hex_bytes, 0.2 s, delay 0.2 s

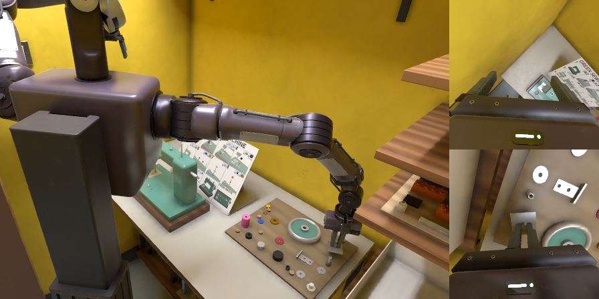R 431 763 746, 1 100 0, -96 1 27, 11. L -454 268 1257, 5 92 38, 99 -1 -11, 110. Base. Camera 822, 3 48 88, 100 -6 0

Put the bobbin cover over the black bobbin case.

836A627F77FA816643FF9800800800800800800000800800800
